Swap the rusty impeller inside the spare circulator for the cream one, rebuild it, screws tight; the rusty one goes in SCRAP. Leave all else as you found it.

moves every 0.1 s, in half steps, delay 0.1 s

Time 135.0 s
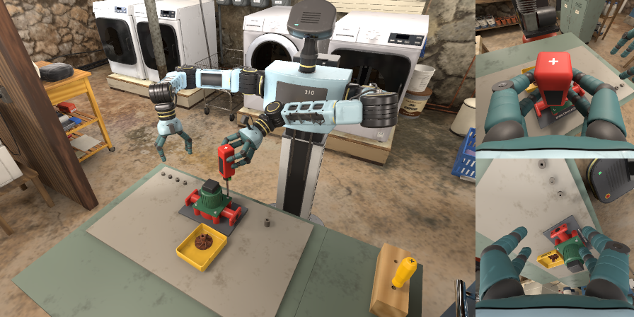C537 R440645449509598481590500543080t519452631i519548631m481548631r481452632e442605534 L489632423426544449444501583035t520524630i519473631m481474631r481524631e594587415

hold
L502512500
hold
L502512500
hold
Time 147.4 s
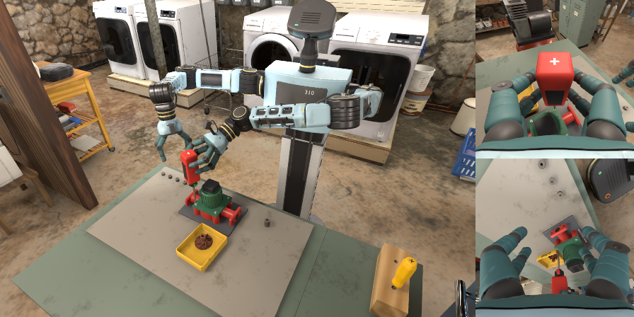C537 R440645449509598481590500543080t519452631i519548631m481548631r481452632e442605534 L461632416426544449444501583035t520525630i519474631m481475631r481526631e574593424

hold
L500514500
L500514500
L500514500
hold
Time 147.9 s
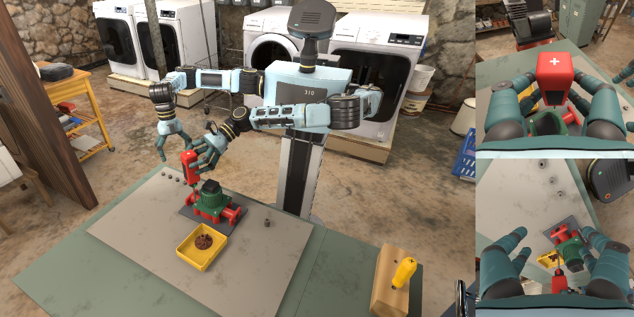C537 R440645449509598481590500543080t519452631i519548631m481548631r481452632e442605534 L461632416426544449444501583035t520525630i519474631m481475631r481526631e574593424

hold
L500514500
hold
hold
L502514500
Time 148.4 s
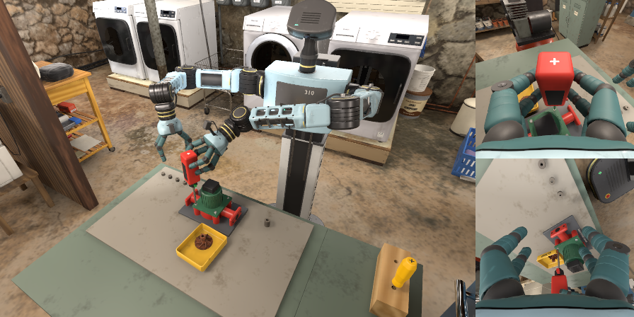C537 R440645449509598481590500543080t519452631i519548631m481548631r481452632e442605534 L461632415426544449444501583035t520525630i519474631m481475631r481526631e574593424

hold
L502514500
L500514500
L500514500
hold
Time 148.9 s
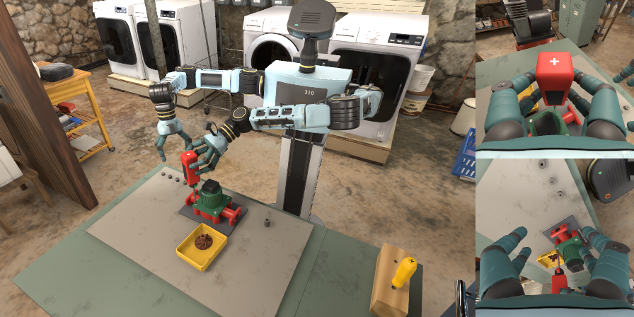C537 R440645449509598481590500543080t519452631i519548631m481548631r481452632e442605534 L461633415426544449444501583035t520525630i519474631m481475631r481526631e574593424

L502514500
hold
hold
hold
L500514500
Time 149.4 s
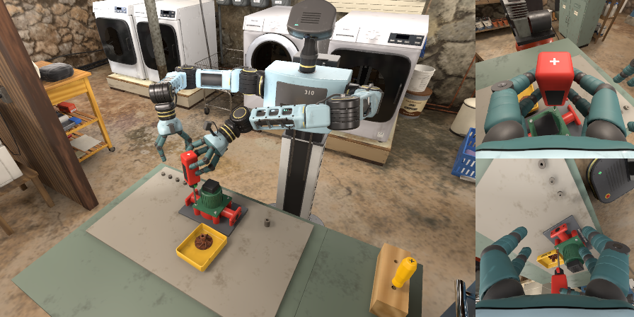C537 R440645449509598481590500543080t519452631i519548631m481548631r481452632e442605534 L461633415426544449444501583035t520525630i519474631m481475631r481526631e574594424

hold
hold
hold
hold
hold
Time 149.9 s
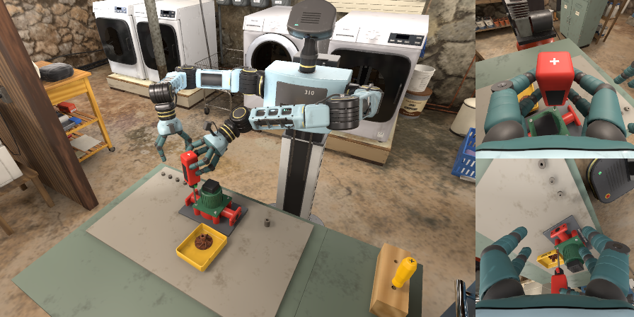C537 R440645449509598481590500543080t519452631i519548631m481548631r481452632e442605534 L461633415427544448443501582035t520525630i519474631m481475631r481526631e574594424

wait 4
L500516500
hold
hold
L500510500502500498500
L500506502502494498500
L498502502502488500500
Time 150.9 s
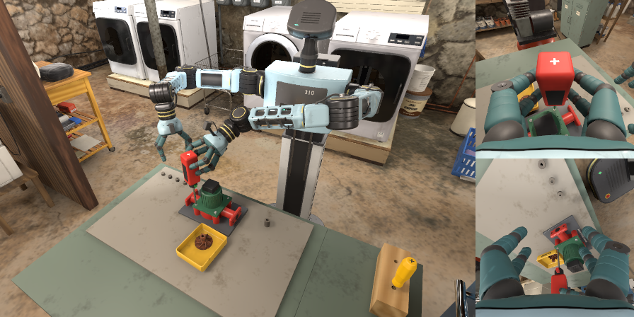C537 R440645449509598481590500543080t519452631i519548631m481548631r481452632e442605534 L461633415427544448442501581035t520525630i519474631m481475631r481526631e574594424

L498496502502486500500
L500490502500488500500
L503484504500492500500
L505472503
L508464499500500502500
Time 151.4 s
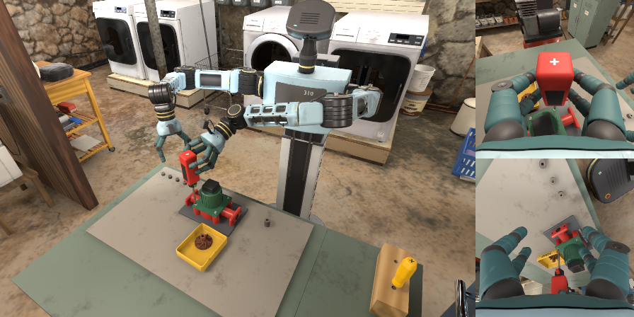C537 R439645449509598481590499543080t519452631i519548631m481548631r481452632e442605534 L460631415432545442435501576035t520525630i519474631m481475631r481526631e571593427

L514468485500506502500
L523476469500510502500
L538482452500516502500
L552484442500518502500
L568490451500514500500
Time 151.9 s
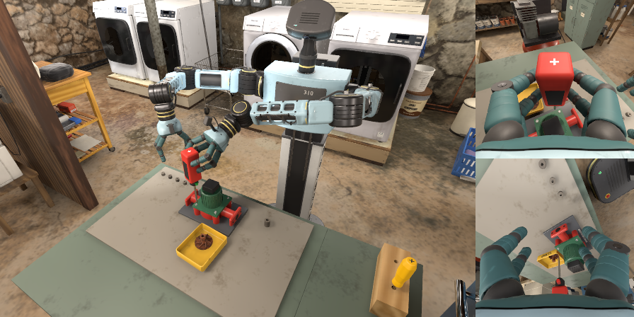C537 R439645449509598481590500543080t519452631i519548631m481548631r481452632e442605534 L464626410428544446440500580035t520525630i519474631m481475631r481526631e576591423

L578498469500508500500
L573504489
L561506499
L539508501
L521510502
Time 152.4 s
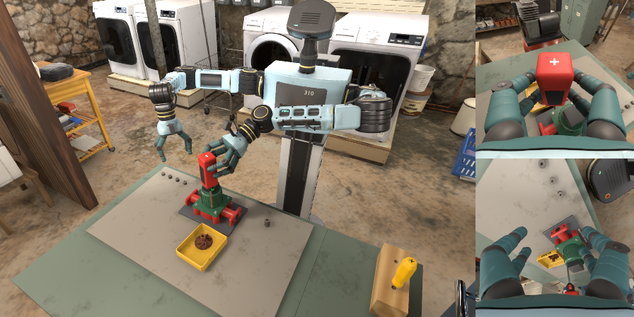C537 R439645449509598481590500543080t519452631i519548631m481548631r481452632e442605534 L477627405425544450445500583035t520525630i519474631m481475631r481526631e591590415

L509508502
L504504501
hold
hold
hold
L506504501
